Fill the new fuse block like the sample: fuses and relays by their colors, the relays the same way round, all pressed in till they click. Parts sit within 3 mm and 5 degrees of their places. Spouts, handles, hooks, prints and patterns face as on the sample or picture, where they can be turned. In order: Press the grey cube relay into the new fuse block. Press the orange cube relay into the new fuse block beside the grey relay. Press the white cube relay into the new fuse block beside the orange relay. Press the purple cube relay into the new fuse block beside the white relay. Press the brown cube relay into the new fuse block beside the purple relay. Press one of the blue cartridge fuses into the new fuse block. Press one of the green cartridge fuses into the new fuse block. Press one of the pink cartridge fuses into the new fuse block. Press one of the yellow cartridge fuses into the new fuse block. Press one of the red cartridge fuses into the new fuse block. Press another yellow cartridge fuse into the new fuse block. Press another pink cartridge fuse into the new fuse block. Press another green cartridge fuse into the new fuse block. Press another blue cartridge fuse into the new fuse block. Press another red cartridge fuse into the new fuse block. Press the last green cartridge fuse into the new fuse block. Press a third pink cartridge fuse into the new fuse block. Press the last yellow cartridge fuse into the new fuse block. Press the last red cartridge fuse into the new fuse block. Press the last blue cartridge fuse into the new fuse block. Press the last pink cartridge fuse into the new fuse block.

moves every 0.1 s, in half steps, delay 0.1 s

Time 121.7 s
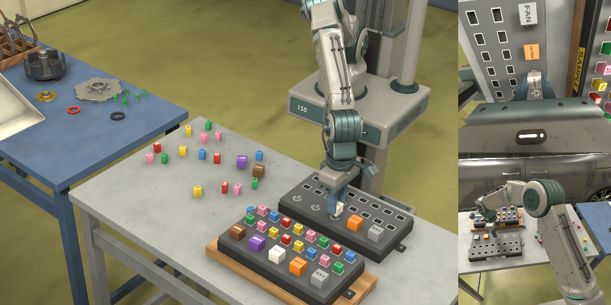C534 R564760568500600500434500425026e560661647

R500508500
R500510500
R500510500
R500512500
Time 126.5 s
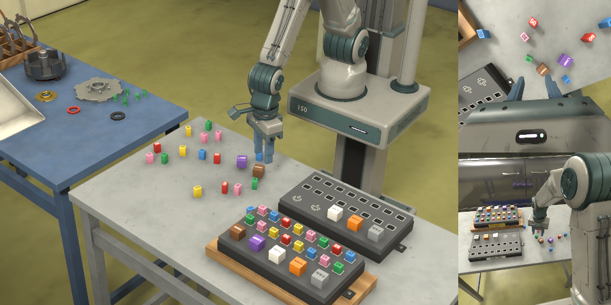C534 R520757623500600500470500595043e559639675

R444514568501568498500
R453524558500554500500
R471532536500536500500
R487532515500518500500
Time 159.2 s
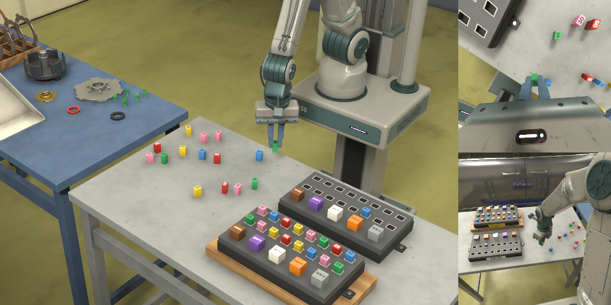C534 R536757627500600501400500491012e561635682

R585494405498468499500
R586494404498468499500
R584494402500466500500
R583496404500468500500
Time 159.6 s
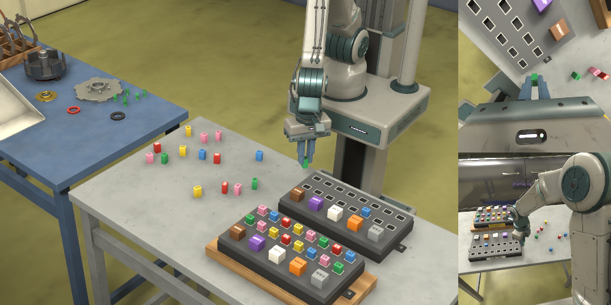C534 R554756607500600500406500467012e564639670

R585494405498468499500
R585494405498470499500e510538439
R584494402500470500500
R584496402500472500500
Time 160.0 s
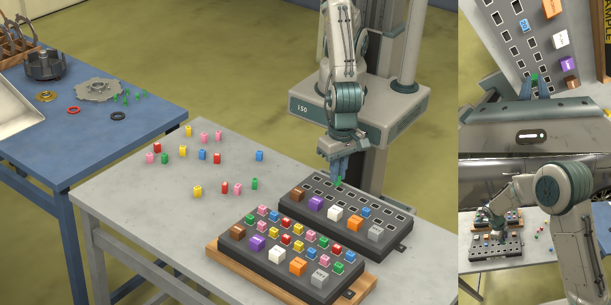C534 R572755586500600501416500446012e567648657

R586496404498472499500
R581496407497474501500
R570506419497478501500
R557516435498482499500
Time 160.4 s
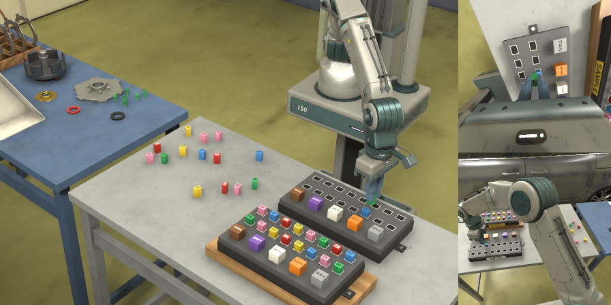C534 R590754566500600500429500430012e574660643

R534526461
R514530483500496500500
R502524497
R500512500
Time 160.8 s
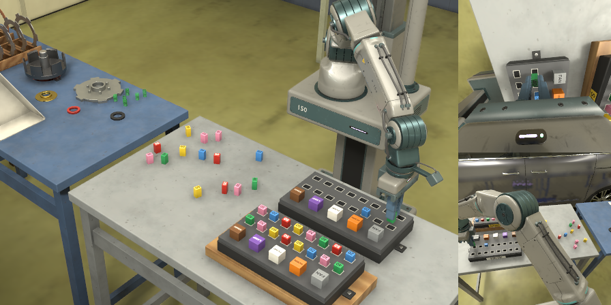C534 R597759559500600500433500425012e577667637

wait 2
R500500500
hold
R500502500
R500506500
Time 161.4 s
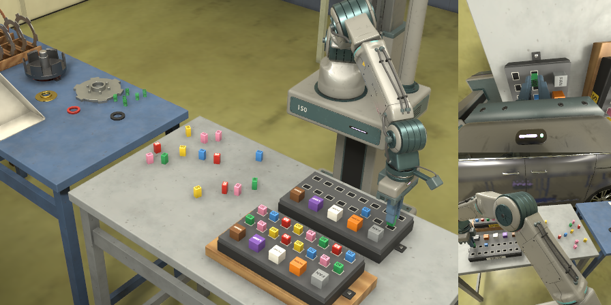C534 R596761559500600500433500425012e577667637

R500510500
R500514500
R500516500
R500520500
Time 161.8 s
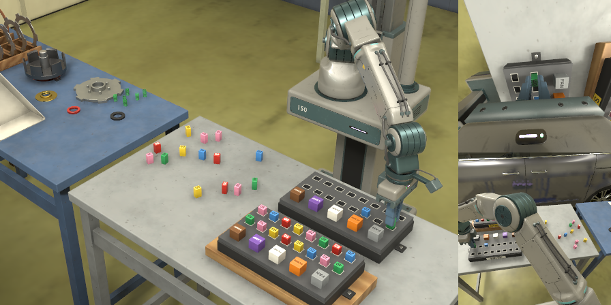C534 R597763558500600500433500425012e577668636

R499522502
R499522502
R499522502500500500500
hold
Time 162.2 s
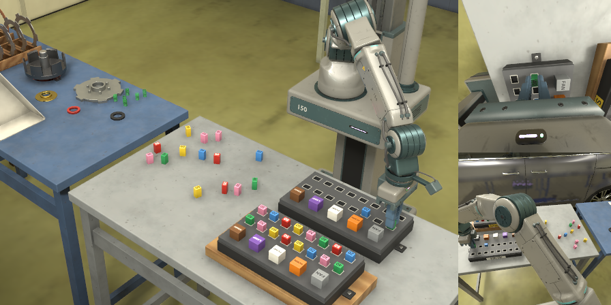C534 R597764558500600499434499425012e577668636

hold
R499508502
R499498502
R499496502
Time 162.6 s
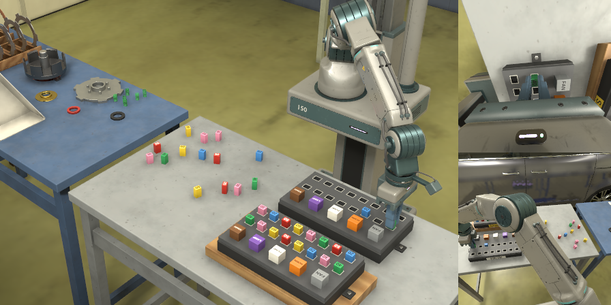C534 R597764558500600499434500425012e577668636

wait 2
R499506502
R499516502
R499524502
R500530500
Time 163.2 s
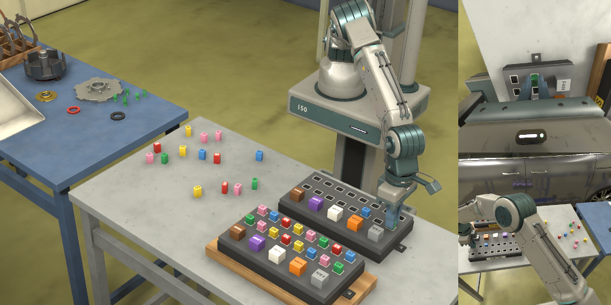C534 R597764558500600499434499425012e577668636

R498534499
hold
R497528501
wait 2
R499518502
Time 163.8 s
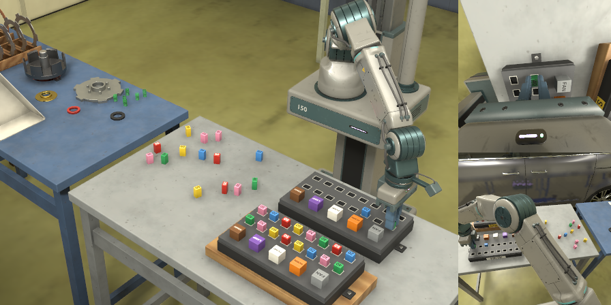C534 R597765558500600499434500425012e577669635

R499510502
R499502502
R499498502
hold
